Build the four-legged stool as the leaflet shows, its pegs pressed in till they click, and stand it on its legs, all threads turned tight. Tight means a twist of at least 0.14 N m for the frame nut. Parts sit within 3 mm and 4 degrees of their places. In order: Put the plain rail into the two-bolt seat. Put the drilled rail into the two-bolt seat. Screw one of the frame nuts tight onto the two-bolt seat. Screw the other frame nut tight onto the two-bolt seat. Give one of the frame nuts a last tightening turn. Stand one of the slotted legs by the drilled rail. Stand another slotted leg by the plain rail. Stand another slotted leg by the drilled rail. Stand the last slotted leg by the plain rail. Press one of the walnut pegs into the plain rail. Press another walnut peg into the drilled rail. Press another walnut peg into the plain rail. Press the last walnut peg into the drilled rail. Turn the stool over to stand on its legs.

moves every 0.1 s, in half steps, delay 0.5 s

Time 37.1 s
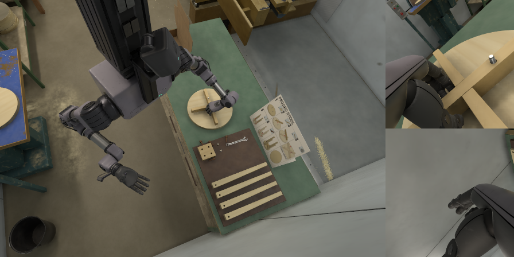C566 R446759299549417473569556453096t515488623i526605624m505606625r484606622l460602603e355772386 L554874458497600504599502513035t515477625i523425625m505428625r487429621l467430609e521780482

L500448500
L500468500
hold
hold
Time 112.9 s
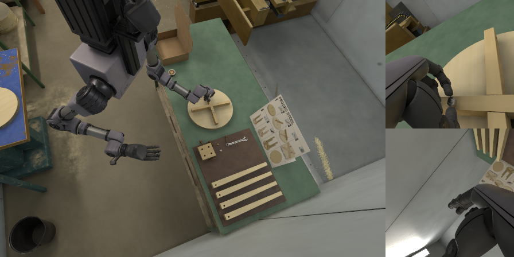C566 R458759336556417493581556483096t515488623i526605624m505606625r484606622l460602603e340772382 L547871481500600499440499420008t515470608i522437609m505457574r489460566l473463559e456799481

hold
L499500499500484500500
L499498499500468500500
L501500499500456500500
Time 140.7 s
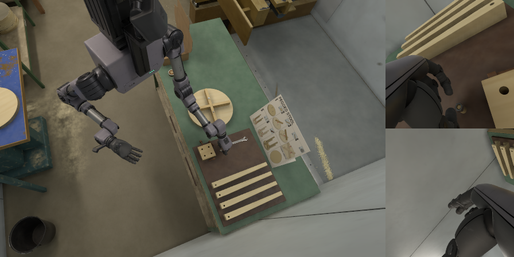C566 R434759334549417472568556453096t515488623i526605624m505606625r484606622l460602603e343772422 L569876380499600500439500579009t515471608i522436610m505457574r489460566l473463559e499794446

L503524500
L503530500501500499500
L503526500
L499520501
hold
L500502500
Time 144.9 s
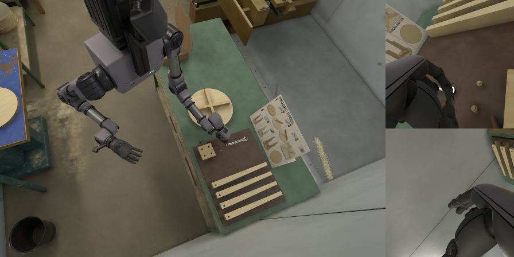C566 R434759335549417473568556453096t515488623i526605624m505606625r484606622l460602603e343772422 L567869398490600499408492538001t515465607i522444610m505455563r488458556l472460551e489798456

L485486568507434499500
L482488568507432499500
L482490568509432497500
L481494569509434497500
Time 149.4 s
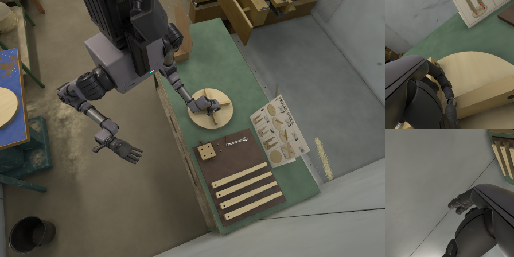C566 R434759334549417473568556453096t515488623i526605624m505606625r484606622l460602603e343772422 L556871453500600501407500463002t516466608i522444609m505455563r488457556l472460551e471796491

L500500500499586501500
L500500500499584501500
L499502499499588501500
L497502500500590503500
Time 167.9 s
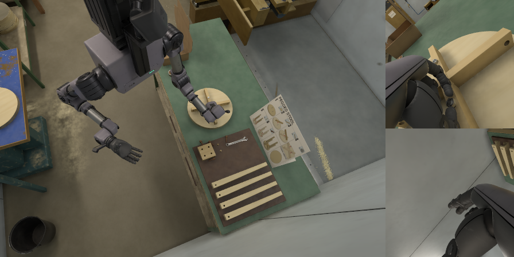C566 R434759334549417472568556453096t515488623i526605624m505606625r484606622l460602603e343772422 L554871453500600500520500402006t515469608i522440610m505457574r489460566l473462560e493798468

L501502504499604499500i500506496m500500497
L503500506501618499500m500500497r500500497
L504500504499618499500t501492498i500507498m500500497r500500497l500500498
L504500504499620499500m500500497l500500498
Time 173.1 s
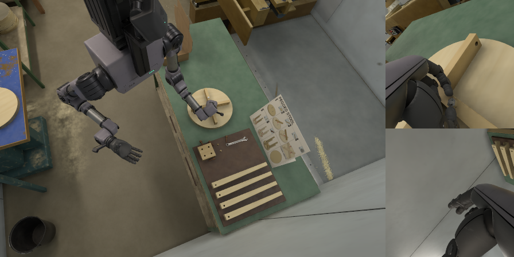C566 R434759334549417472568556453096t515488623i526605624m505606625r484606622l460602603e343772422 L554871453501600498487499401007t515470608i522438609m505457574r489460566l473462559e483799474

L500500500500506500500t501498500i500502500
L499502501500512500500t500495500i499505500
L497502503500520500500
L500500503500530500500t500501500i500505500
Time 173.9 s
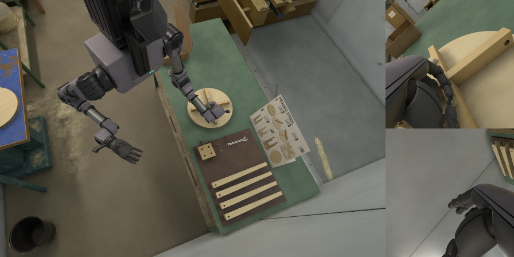C566 R434759334549417472568556453096t515488623i526605624m505606625r484606622l460602603e343772422 L554871453500600500520500402004t515468608i522441610m505457574r489460566l473462559e493798468

L503500506499614499500m500500497l500500497
L504500504499618499500t501491497i500508496m500500497r500500497
L503500503499618499500m500500497r500500497l500500498
L503498503499618499500t501492497m500500497l500500498
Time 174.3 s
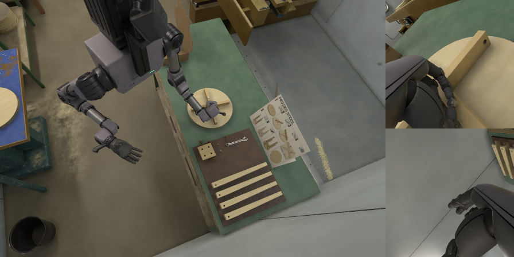C566 R434759334549417472568556453096t515488623i526605624m505606625r484606622l460602603e343772422 L554871453500600500482500402003t516469608i522444610m505457574r489460566l473462559e487799471

L503500503499614499500m500500497r500500497l500500498
L503500500497612500500m500500497l500499498
L501498501497602500500m500500497r500499497l500499498
L501498501497590500500
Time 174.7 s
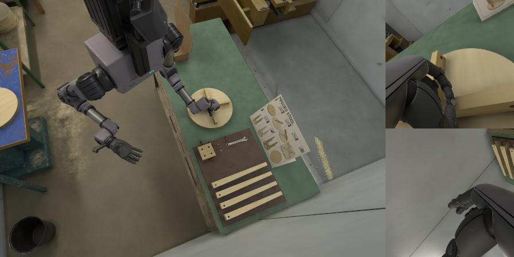C566 R434759334549417473568556453096t515488623i526605624m505606625r484606622l460602603e343772422 L555871454499600500413499450001t515466608i522444609m505457570r489460562l473462556e473797486

L501500501497584500500m500499498r500499498l500499498
L501500501499584501500
L500500500500584503500
L500500500500584503500m500499499r500498499l500499499
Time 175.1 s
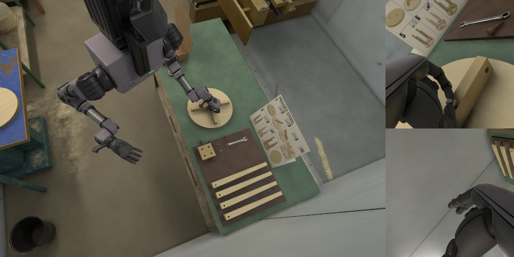C566 R434759334549417473568556453096t515488623i526605624m505606625r484606622l460602603e343772422 L556871453500600501406499533000t515465608i522443610m505457566r489460559l473462554e473791505

L500500500499592504500
L497500500499598504500
L497498500500606503500
L497498500500616503500
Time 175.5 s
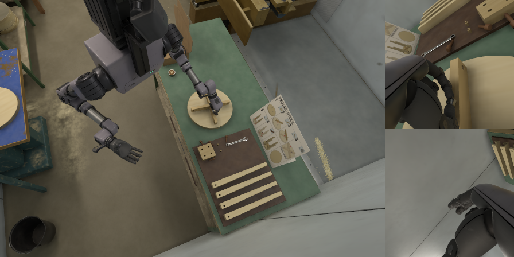C566 R434759334549417473568556453096t515488623i526605624m505606625r484606622l460602603e343772422 L556871453501600501445500583001t515465608i522443610m505456564r488459556l472461551e484786516

L497498500499618504500
L497498500501612504500
L497498500501574504500
L499498501501528504500
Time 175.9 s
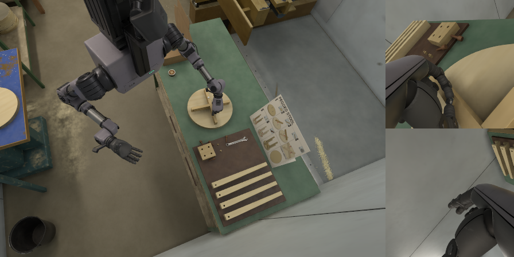C566 R434759334549417472568556453096t515488623i526605624m505606625r484606622l460602603e343772422 L556871452501600501512499599001t514465608i522443609m505455563r488457556l472460551e502782517

L500498503t502494498i499507496
Lt502495498i499506496
Lt502496499i500505497
L501496501500494500500t501498499i500502499
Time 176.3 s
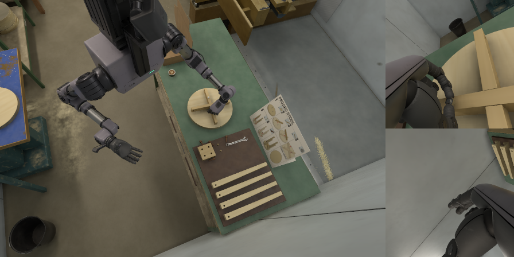C566 R434759334549417472568556453096t515488623i526605624m505606625r484606622l460602603e343772422 L555871451501600499582499558001t514465608i522444609m505455563r488457556l472460551e513787500

L501492501500482500500t500500499i500500501
L504494504500446500500i500499500
L504496504500408500500t500501500
L503500506500388500500i500500499
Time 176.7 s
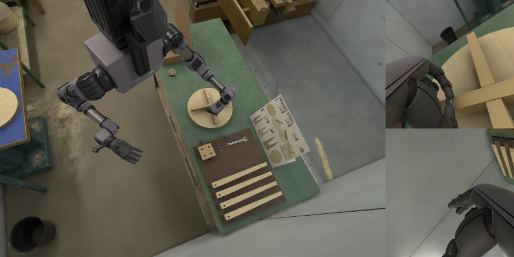C566 R434759334549417472568556453096t515488623i526605624m505606625r484606622l460602603e343772422 L555871452500600500585500553001t514466608i522444609m505455563r488457556l472460551e514788496

L504500504499386499500t500504501i500499499
L504498504499390499500t500504500i500498499
L501498504499398499500t500502500i500498499
L499500501497406497500i500499499
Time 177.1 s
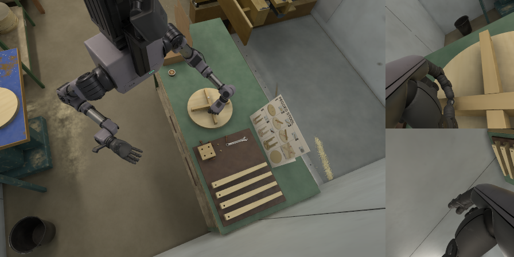C566 R434759334549417473568556453096t515488623i526605624m505606625r484606622l460602603e343772422 L555870452500600501566500575003t514466607i522441611m505455563r488457556l472460551e513786502

L499500501497412497500
L497500503500414497500
L497500500500414497500i500501500
L496500499500414497500t501500500i500499500m500501504r500502504l500501503
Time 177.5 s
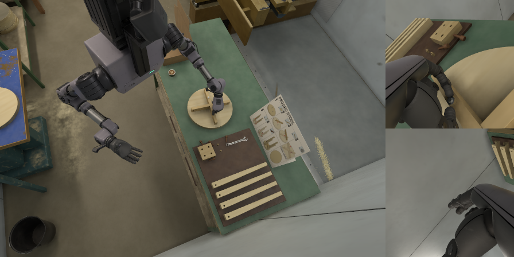C566 R434759335549417473568556453096t515488623i526605624m505606625r484606622l460602603e343772422 L556870453499600502489498599008t514469608i522438610m505455563r488457556l472460551e502781518

L497502500500412497500m500502507r500501505l501502505
L497502500500400497500i500499500m500502508r500501505l501502506
L497500500501388499500m500500506r500501506l500501505
L497500497501384499500m500500504l500500504
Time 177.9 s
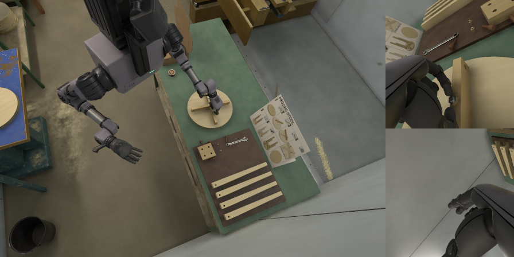C566 R434759335549417472568556453096t515488623i526605624m505606625r484606622l460602603e343772422 L556870454499600500429499571008t514469608i522438609m505455563r488457556l472460551e484785517

L497500497501384499500r500501504
L496500496503384500500m500500502l500500501
L496498496503382500500
L497498494503382500500
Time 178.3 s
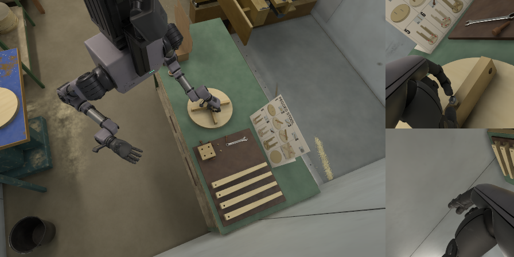C566 R434759335549417472568556453096t515488623i526605624m505606625r484606622l460602603e343772422 L555870454499600499400499507007t515469608i522437609m505457571r488458561l473462556e472791506

L497500494504386501500
L497502494503384503500
L500502494501398501500
L501500499503440503500
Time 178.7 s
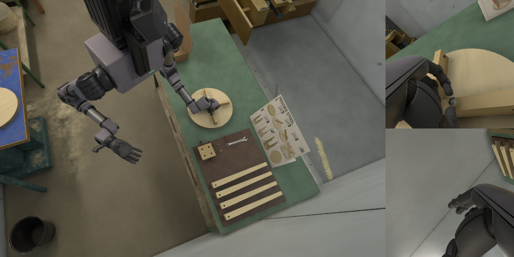C566 R434759335549417472568556453096t515488623i526605624m505606625r484606622l460602603e343772422 L554871454500600498431499428007t515469608i522437609m505457574r489460566l473462559e473797486

L499500499503480503500
Lt501500500
hold
Lt501498500i500502500
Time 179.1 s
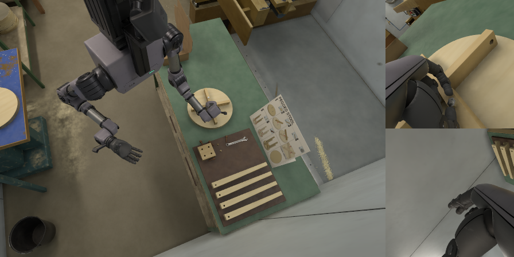C566 R434759334549417472568556453096t515488623i526605624m505606625r484606622l460602603e343772422 L554871453501600499510499400008t515469608i522437609m505457574r489460566l473462559e488799471

L500500500499506501500t500495500i500505500
L500502503499514501500
L500502503500522500500t500501500i500505500
L500500503501530499500i499505500
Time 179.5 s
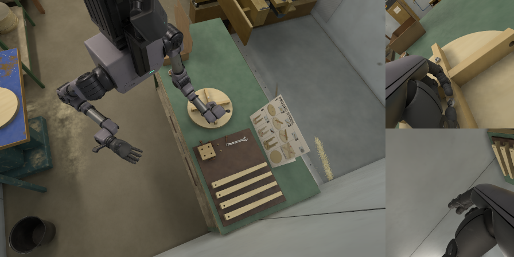C566 R434759334549417472568556453096t515488623i526605624m505606625r484606622l460602603e343772422 L553871453500600500527500404008t515470608i522437609m505457574r489460566l473462559e494798468

L499500504500542500500i500502500
L500500503500556500500t500496499i500501499m500500499
L501502501499584499500t501492497i500503497m500500497r500500497l500500498
L503502503499608499500t501490496i500506496
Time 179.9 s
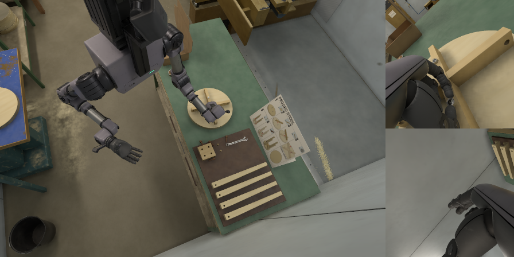C566 R434759334549417473568556453096t515488623i526605624m505606625r484606622l460602603e343772422 L554871453500600500520500402003t515467609i522442609m505457574r489460566l473462559e493798468

L503500506500616500500t501492497m500500497r500500497l500500497
L504500504499616499500t501492497i500507497m500500497r500500497
L503500503499620499500m500500497l500500498
L503498503499618499500m500500497r500500497l500500498
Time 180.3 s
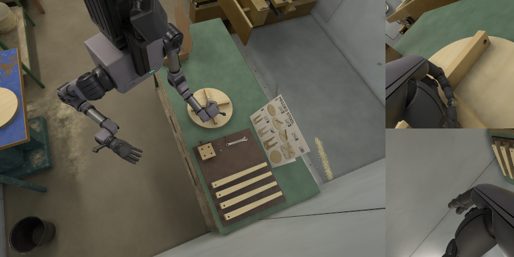C566 R434759334549417473568556453096t515488623i526605624m505606625r484606622l460602603e343772422 L554871453500600500482500402003t516468608i522443609m505457574r489460566l473462559e487799471

L503500503497618500500m500500497r500499497l500500498
L501500501497612500500
L501500501497602500500i499508496m500500497r500499497l500499498
L501500501497590500500
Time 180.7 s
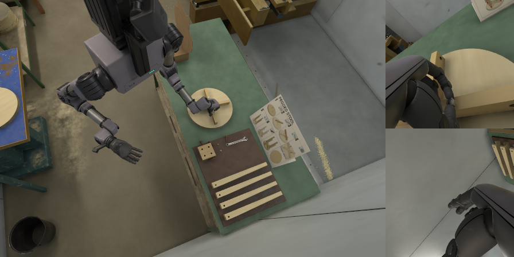C566 R434759334549417473568556453096t515488623i526605624m505606625r484606622l460602603e343772422 L555871454499600500413499450001t515466608i522444609m505456570r489460561l473462556e473797486

L501500501497584500500
L500500500499584501500m500499498r500499499l500499498
L500500500499584501500
L500500500500588503500
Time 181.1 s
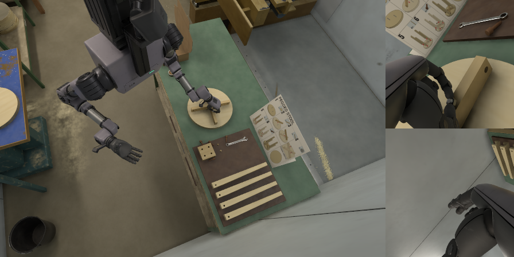C566 R434759334549417473568556453096t515488623i526605624m505606625r484606622l460602603e343772422 L556871453500600501406499535000t515465608i522443609m505456566r488459558l473462554e473791506

L500500500500594503500
L497500500499600504500
L497500500499610504500
L497498500500616503500
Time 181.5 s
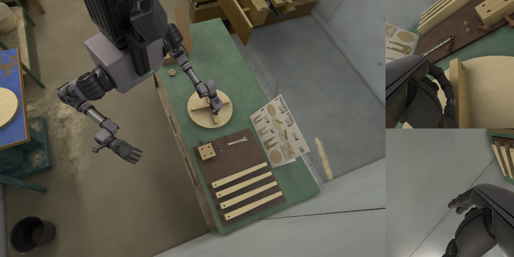C566 R434759334549417473568556453096t515488623i526605624m505606625r484606622l460602603e343772422 L556871453501600501446500584001t515465607i522443609m505456564r488458556l472461552e485786516

L497498500500618503500
L497498500501606504500
L497498500501564504500
hold
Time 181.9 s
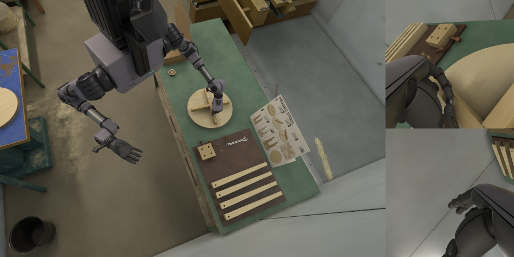C566 R434759334549417472568556453096t515488623i526605624m505606625r484606622l460602603e343772422 L556871452501600501516499599001t515465607i522443609m505455563r488457556l472460551e503782517

hold
hold
L500496503501494501500t501496498i499506496
L501492501500480500500t501499500i500502499
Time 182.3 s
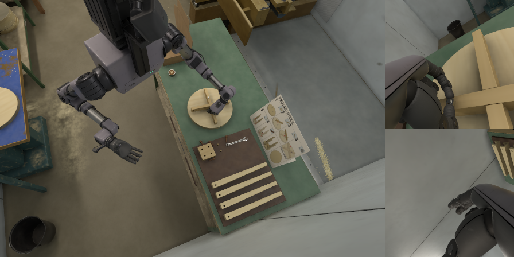C566 R434759334549417472568556453096t515488623i526605624m505606625r484606622l460602603e343772422 L555871451501600499582500557001t515465608i522444610m505455563r488457556l472460551e514787499

L503494503500442500500t500501500i500500499
L504494504500404500500i500499499
L504496507500388500500t500501500
L504498504499386499500t500502500i500500499
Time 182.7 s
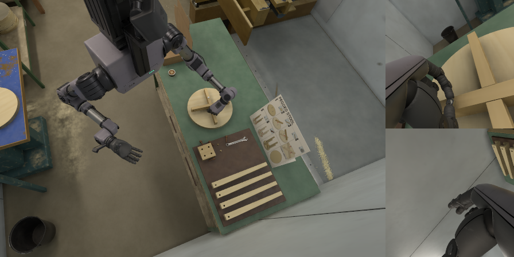C566 R434759334549417472568556453096t515488623i526605624m505606625r484606622l460602603e343772422 L555871451500600500584500555001t515466608i522444610m505455563r488457556l472460551e514788496

L503500503497394497500t500504500i500498499
L501500504497398497500t500503500
L499498504497404497500t500501500i500498500
L499498501497410497500
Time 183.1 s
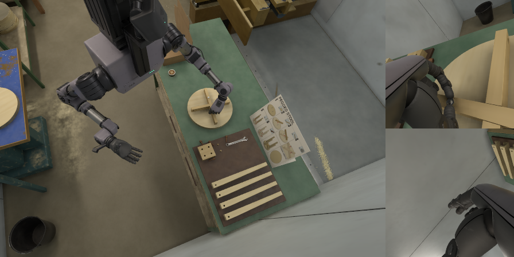C566 R434759335549417473568556453096t515488623i526605624m505606625r484606622l460602603e343772422 L555870452500600501545499589003t514466608i522441610m505455563r488457556l472460551e511785508

L499500501499414499500
L497500500500414497500
L496500499500414497500m500500501
L496500499500410497500t501500500m500501505r500502505l500501504
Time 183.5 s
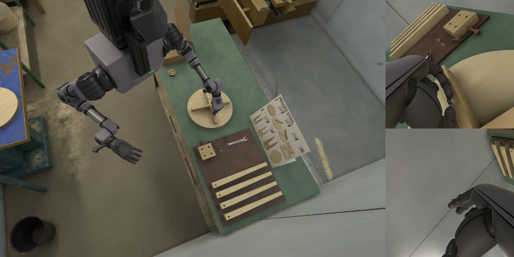C566 R434759335549417473568556453096t515488623i526605624m505606625r484606622l460602603e343772422 L556870453499600501468499595008t514470608i522438610m505455563r488457556l472460551e497782520

L499500499500398497500m500500506r500501505
L499500499501390499500m500500506r500501505l500501505
L497498497501386499500m500500505r500501505l500501504
L496498496501384499500t500500501m500501504r500501505l500501504
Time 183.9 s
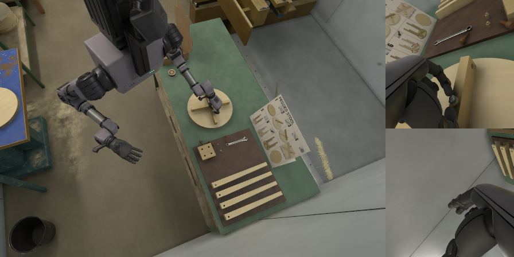C566 R434759335549417472568556453096t515488623i526605624m505606625r484606622l460602603e343772422 L555870454499600500417499556007t514469608i522438610m505455563r488457556l472460551e480787514

L496498496501382499500m500501503
L499498496503382500500m500500502
L499500496503382500500r500500501l500500501
L497500494503386500500
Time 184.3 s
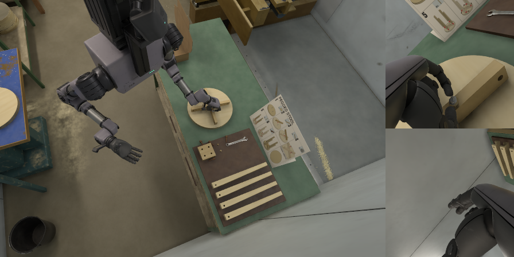C566 R434759334549417472568556453096t515488623i526605624m505606625r484606622l460602603e343772422 L555870454499600499402499481007t515469608i522438610m505456570r489459561l473462556e471793500

L497502494501382501500
L501502496503398503500
L503500497503444503500
L500498497500482503500
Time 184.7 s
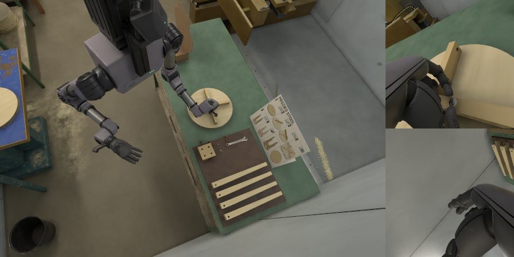C566 R434759334549417472568556453096t515488623i526605624m505606625r484606622l460602603e343772422 L554870454500600498452499412007t515469609i522438610m505457574r489460565l473462559e476798480

L497500500
hold
hold
L499500501500506500500t500499500i500501500
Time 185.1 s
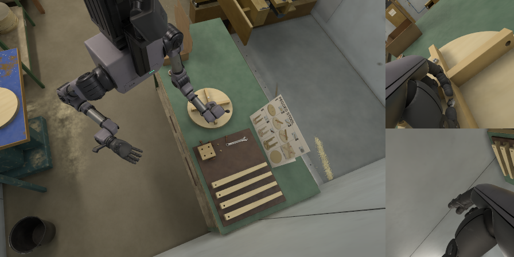C566 R434759334549417472568556453096t515488623i526605624m505606625r484606622l460602603e343772422 L554871453501600500528500404007t515469609i522438610m505456574r489460566l473462559e493798469

L500502503500512500500t500496500i499504500
L499502501500520500500t500495500i499505500
L500500500500530500500t500500499i499505500
L500500503500542500500i499505500
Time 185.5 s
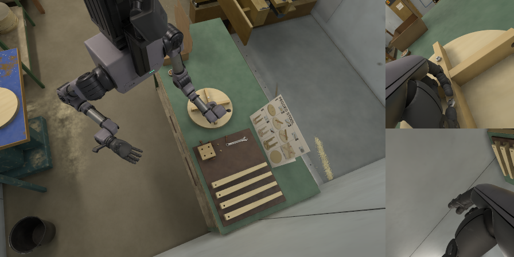C566 R434759334549417472568556453096t515488623i526605624m505606625r484606622l460602603e343772422 L554871453500600500531500405007t515469609i522438610m505456574r489460566l473462559e495798468

L501500504501554499500t501500499i500501499
L501502504501580499500t501495498i500503497m500500499r500500499l500500499
L503502503499604499500t501491497i500505496m500500497r500500497l500500497
L501500504499614499500t501490496i500507496
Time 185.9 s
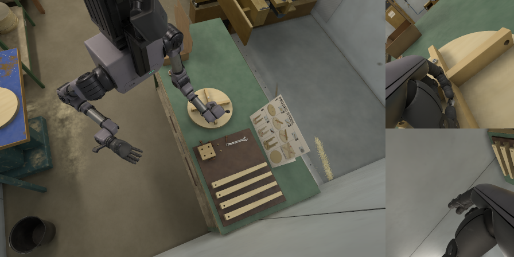C566 R434759334549417473568556453096t515488623i526605624m505606625r484606622l460602603e343772422 L554871453500600500518500402003t515467609i522442610m505456574r489460566l473462559e493798468

L501500504499618499500t501491497m500500497r500500497
L503500503499616499500m500500497r500500497l500500498
L503500503499618499500m500500497l500500498
L503502503499620499500m500500497r500500497l500500498
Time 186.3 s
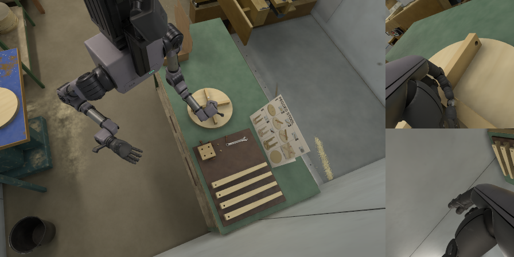C566 R434759334549417473568556453096t515488623i526605624m505606625r484606622l460602603e343772422 L554871453500600500477500403003t516468608i522444609m505456574r489460566l473462559e484799473

L504502501497616500500i499508496m500500497r500499497l500499498
L501500501497604500500
L501500501499592499500m500500497r500499497l500499498
L501500501500586500500
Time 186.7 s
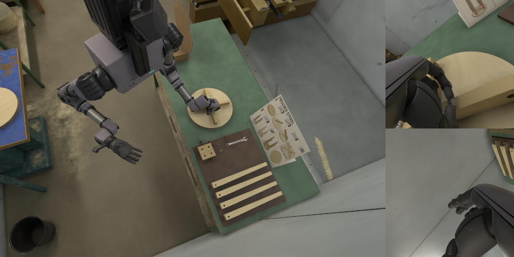C566 R434759334549417473568556453096t515488623i526605624m505606625r484606622l460602603e343772422 L555871454499600500411500455001t515466608i522444609m505456570r489460562l473462556e471796490

L501500501499582501500
L501502501500584503500t501494498m500499498r500499499l500499498
L500502500500586503500
L500500500500592503500
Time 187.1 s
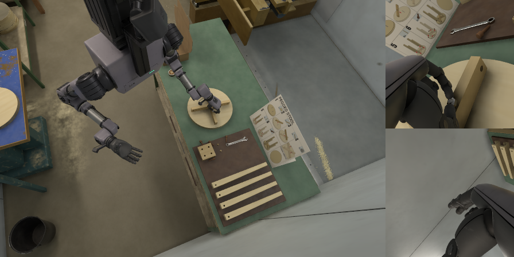C566 R434759334549417473568556453096t515488623i526605624m505606625r484606622l460602603e343772422 L556871453500600501411500546001t515465608i522443610m505456566r488459558l473461553e474790508

L500500500500594503500
L499500499500604503500
L497500500499612504500
L497500500499620504500
